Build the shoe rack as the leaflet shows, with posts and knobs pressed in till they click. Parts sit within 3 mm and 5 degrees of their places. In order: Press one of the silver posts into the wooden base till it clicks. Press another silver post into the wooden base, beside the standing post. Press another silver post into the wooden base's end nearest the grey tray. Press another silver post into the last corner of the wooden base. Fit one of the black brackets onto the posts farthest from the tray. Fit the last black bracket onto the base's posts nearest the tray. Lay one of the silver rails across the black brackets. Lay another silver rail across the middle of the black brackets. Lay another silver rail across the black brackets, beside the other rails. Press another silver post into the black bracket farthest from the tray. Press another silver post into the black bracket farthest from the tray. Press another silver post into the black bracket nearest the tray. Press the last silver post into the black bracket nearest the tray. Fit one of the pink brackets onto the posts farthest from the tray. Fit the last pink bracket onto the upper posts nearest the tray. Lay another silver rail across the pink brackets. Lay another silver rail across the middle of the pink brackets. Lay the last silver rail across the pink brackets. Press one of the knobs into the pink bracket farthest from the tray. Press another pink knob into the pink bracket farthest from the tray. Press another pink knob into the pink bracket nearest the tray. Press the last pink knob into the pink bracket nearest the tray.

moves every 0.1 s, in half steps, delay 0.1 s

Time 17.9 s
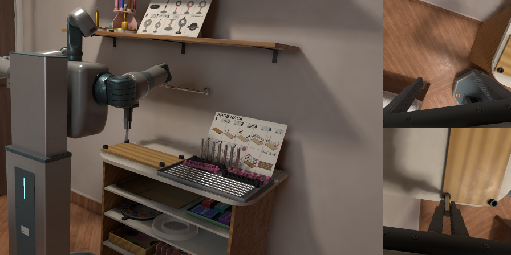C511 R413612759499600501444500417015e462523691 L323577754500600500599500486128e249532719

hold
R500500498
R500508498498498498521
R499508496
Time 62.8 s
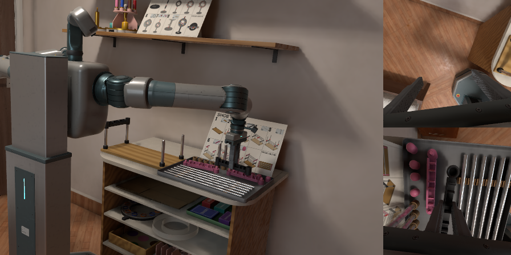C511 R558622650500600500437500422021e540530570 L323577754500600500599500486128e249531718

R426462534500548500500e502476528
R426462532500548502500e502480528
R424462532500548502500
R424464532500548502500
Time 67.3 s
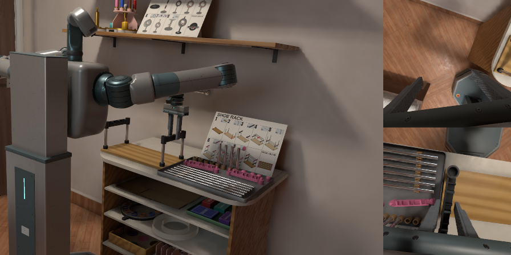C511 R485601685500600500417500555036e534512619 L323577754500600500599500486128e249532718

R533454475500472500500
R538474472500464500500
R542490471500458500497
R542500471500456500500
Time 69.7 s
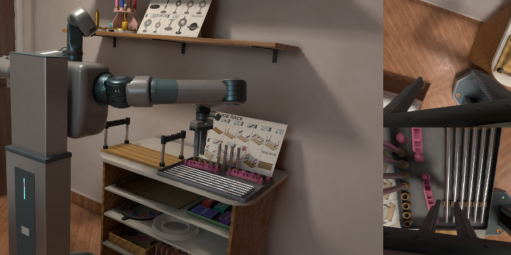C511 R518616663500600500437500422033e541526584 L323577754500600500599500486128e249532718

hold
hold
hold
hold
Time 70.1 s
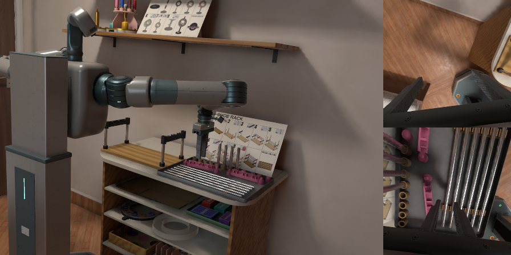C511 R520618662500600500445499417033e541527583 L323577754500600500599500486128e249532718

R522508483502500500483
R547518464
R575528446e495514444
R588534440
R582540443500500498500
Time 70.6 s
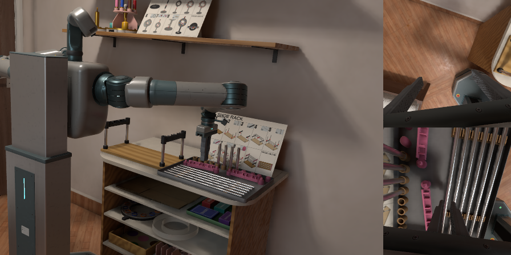C511 R526620658499600500445500417016e540529577 L323577754500600500599500486128e249532718

R566548453
R542554469
R522558484
R509556493
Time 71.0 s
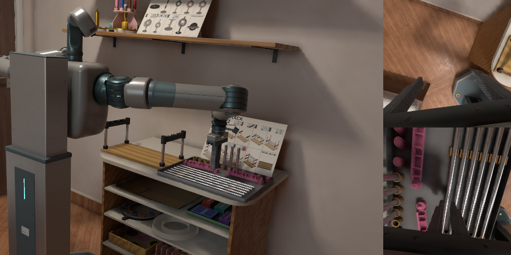C511 R538628650500600500445500416016e540532570 L323577754500600500599500486128e249532718

R502550498
R500532498
hold
hold
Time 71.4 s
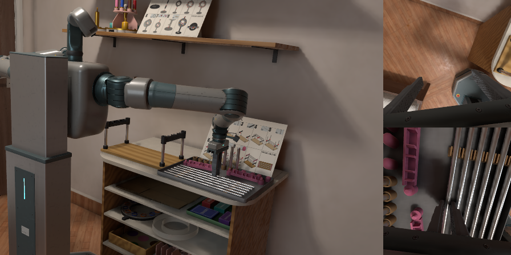C511 R539637649500600500445500417016e540534572 L323577754500600500599500486128e249532718

hold
R498498498500500500484
hold
hold
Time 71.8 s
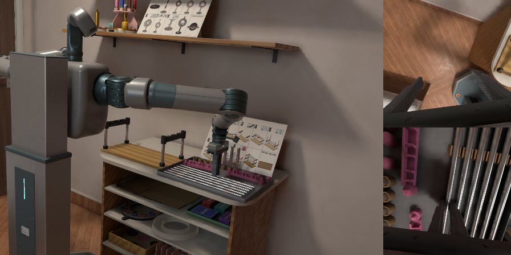C511 R539637649500600500445500417012e540535572 L323577754500600500599500486128e249532718

hold
R500494498
R498466500
R496432501
R493396505e496468486
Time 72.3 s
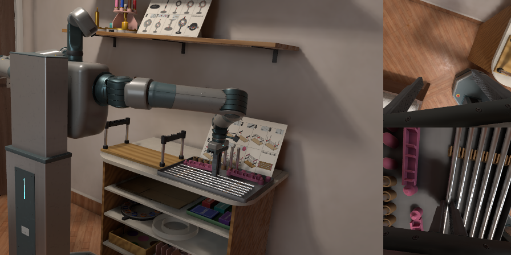C511 R539635649500600500445500417012e540534571 L323577754500600500599500486128e249532718

R487374508e496460488
R483362511
R480358513
R476364516
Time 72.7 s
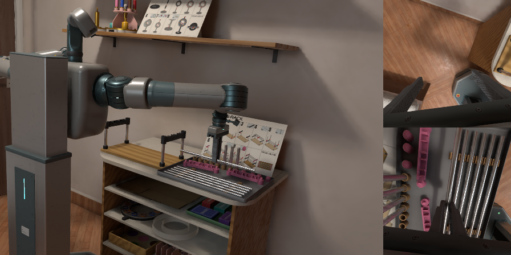C511 R537615651500600500445501417012e539529568 L323577754500600500599500486128e249532719

R469374523
R448404540
R426436560e505454572
R406468575
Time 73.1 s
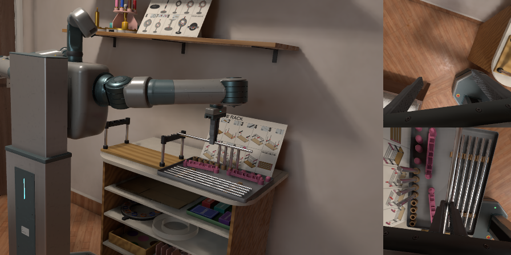C511 R531596656500600500445500417012e539523570 L323577754500600500599500486128e249532719

R396484585
R390496588
R388498588e491470627
R388498588e485470628
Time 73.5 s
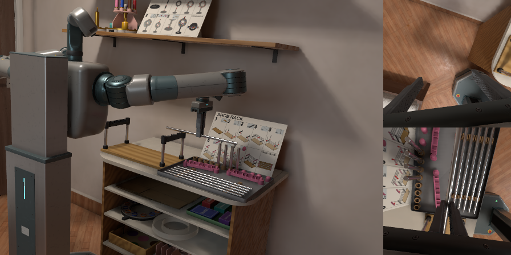C511 R515593670501600499445500417012e540516587 L323577754500600500599500486128e249532718

R388498588e478472631
R388496588e470478634
R388498590e464478633
R388498590
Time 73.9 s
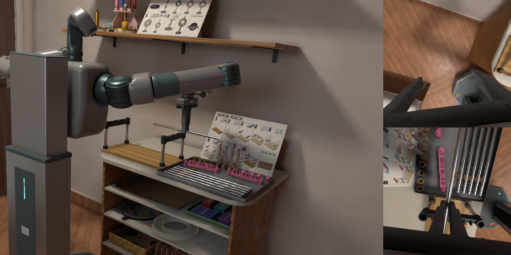C511 R496593685501600499445500417012e536512609 L323577754500600500599500486128e249532718

R388498590
R390498588
R390498588
R390500588e429492620
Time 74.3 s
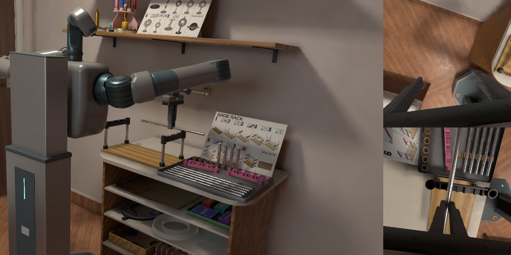C511 R478593701501600499445500417012e529509631 L323577754500600500599500486128e249532718

R390500588
R392498585
R397500581
R419504563
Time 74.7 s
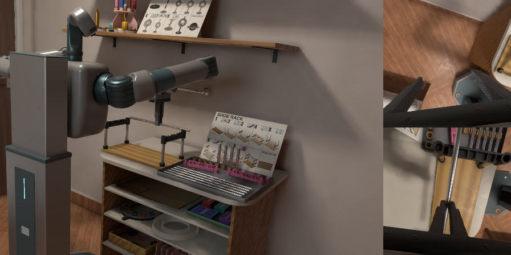C511 R460593716501600499445500417012e516508651 L323577754500600500599500486128e249532718

R442508543
R469506523
R487504510
R496512501
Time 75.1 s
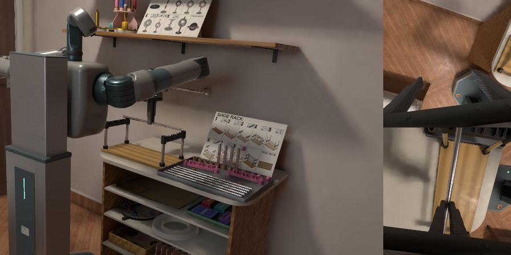C511 R451595723500600500445500417012e507509662 L323577754500600500599500486128e249532718

R500524498
R500532498
R502532498
R502522498
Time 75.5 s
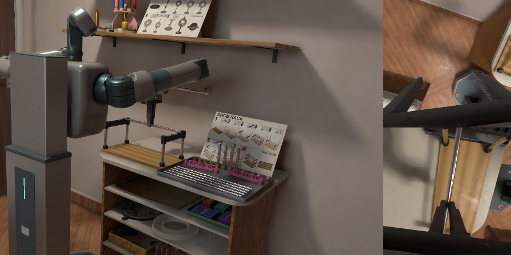C511 R450599724500600500445500417012e507511663 L323577754500600500599500486128e249532718

hold
hold
R501500496
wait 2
R501500496500500500516
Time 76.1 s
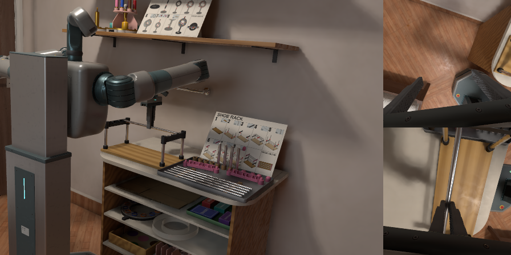C511 R450601724500600500445500417012e507513663 L323577754500600500599500486128e249532718

hold
hold
R500498498
R503486493e498486498
R510462488
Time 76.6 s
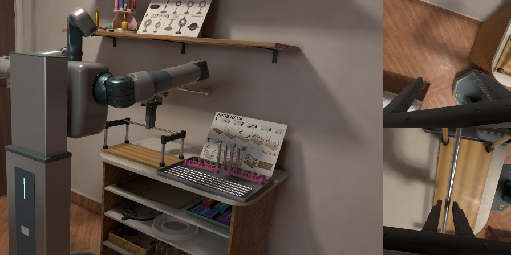C511 R450601723500600500445500417028e507513663 L323577754500600500599500486128e249532718

R530450469
R556454443
R580472417
R594484403
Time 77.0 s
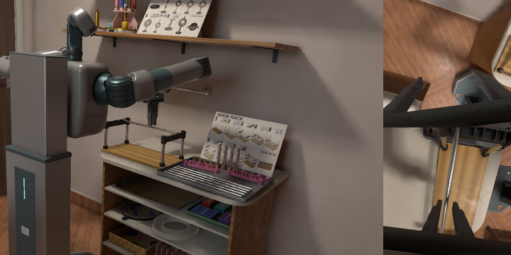C511 R454595719500600500445500417028e511508658 L323578754500600500599500486128e249531718

R600492398500500500506
R599494396e573498382
R599494396
R601494395
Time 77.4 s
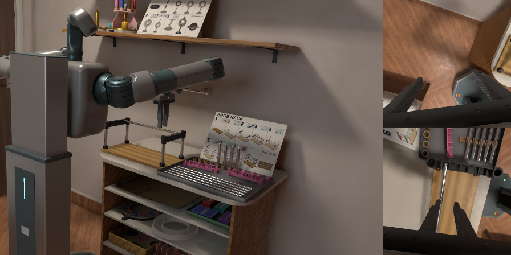C511 R470593704500600501445501416034e524508639 L323577754500600500599500486128e249532718

R601500395
R601506395498500500500
R598524398e543528370
R592546403
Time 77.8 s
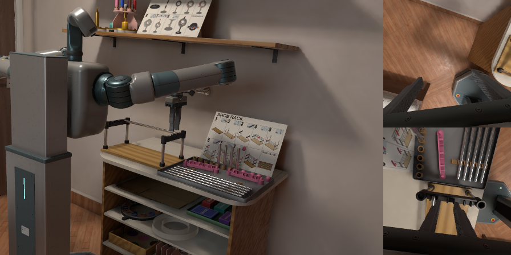C511 R485593689500600501445501416034e534510617 L323577754500600500599500486128e249532718

R587566410
R584578414
R580582415
R580584417
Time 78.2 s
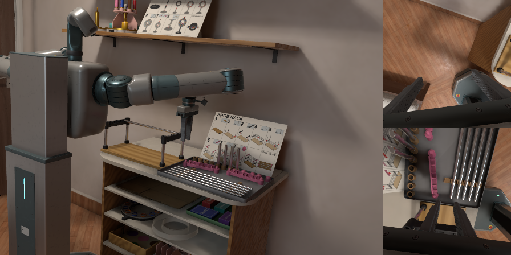C511 R502602672500600500445500416034e539518597 L323577754500600500599500486128e249532718

R571576424e505542412
R559562438e501530429
R540540457
R520522475
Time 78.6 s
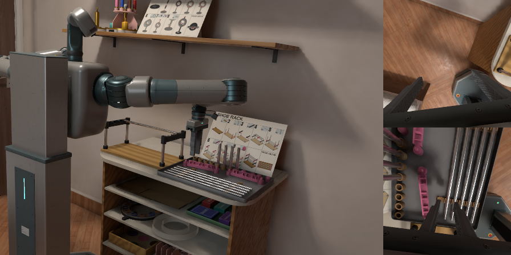C511 R514615659500600500445500416034e541526581 L323577754500600500599500486128e249532718

hold
R501502496
R500498498
hold
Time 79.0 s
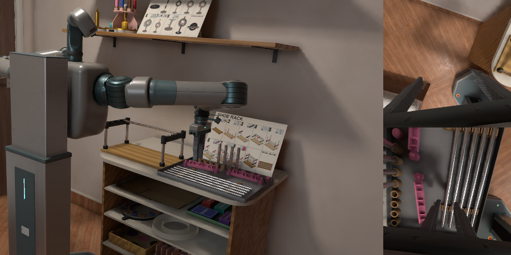C511 R517618656500600500445500417034e540527578 L323577754500600500599500486128e249532719

R504498497500500500487
R524506484
R548516470500498500500
R574528454
R591536446500496500500
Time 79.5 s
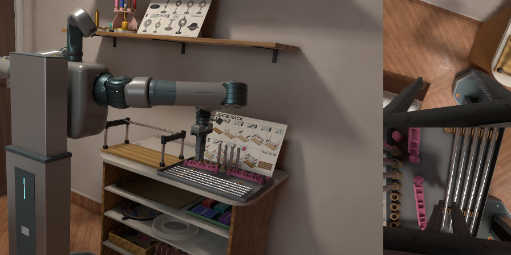C511 R520619655500600500445500416021e540528575 L323577754500600500599500486128e249532719

R585542448
R568548457e495516464
R542554473e498510488
R524556484
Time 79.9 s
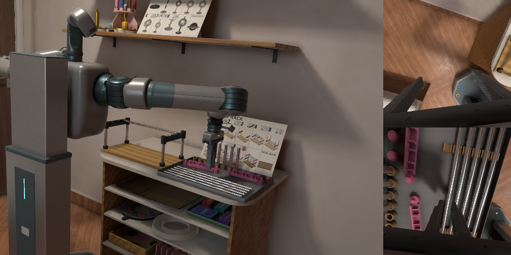C511 R533626647499600500447499415021e539532566 L323577754500600500599500486128e249532718

R509556493
R503548495
R500532498
R500518498502500500479
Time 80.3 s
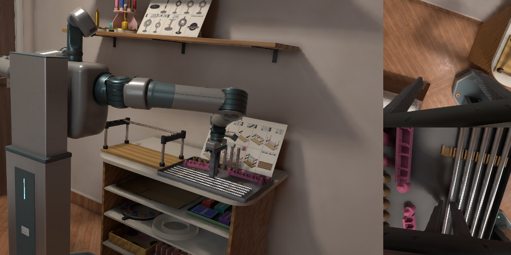C511 R536634645500600499447499415021e539534567 L323577754500600500599500486128e249532718

hold
R500500500
R500500500500498500500
R500496500
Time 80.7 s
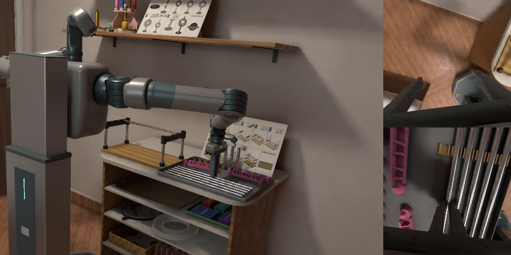C511 R536637645500600500446500416012e539534567 L323577754500600500599500486128e249532719

R498468500
R496434503
R491396505
R487374508e495466483
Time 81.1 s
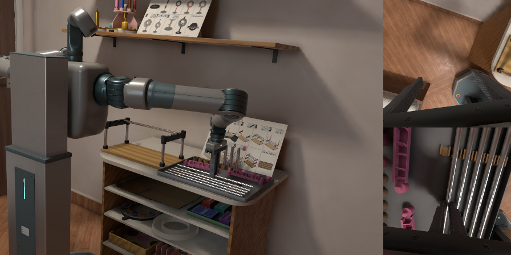C511 R536633645500600500447500415012e539534566 L323577754500600500599500486128e249532719

R481362511
R480358513
R476362514
R469372521500502500500
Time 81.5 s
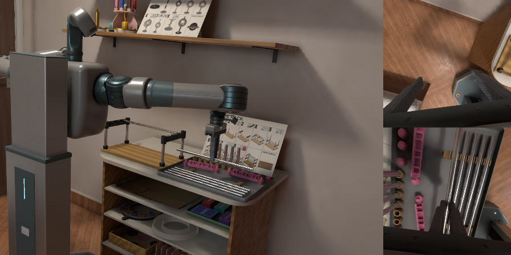C511 R534612647500600500447500415012e538528563 L323577754500600500599500486128e249532718

R447404536e505458544
R423436554e509458569
R401468568e509456598
R390486578e507460612
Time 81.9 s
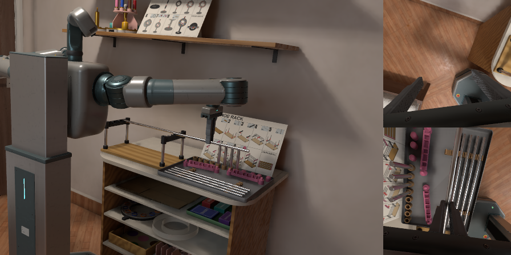C511 R526595652500600500446501416012e539522568 L323577754500600500599500486128e249532718

R385494580e502462621
R383496581e496464630
R383496581500502502500e490466633
R383498581e483470638
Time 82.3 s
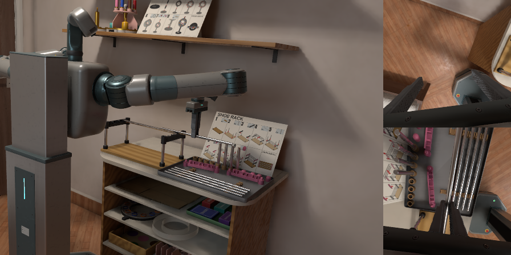C511 R508593666501600500446500416012e539515587 L323577754500600500599500486128e249532719

R383498583e473470642
R383500583
R383498583
R383498581
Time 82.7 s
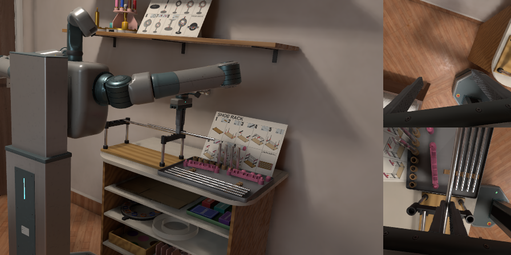C511 R489593680500600499445500416012e536510611 L323577754500600500599500486128e249532718

R385498580e442484636
R385500580e433486634
R385500580e427488629
R385500580502502500500
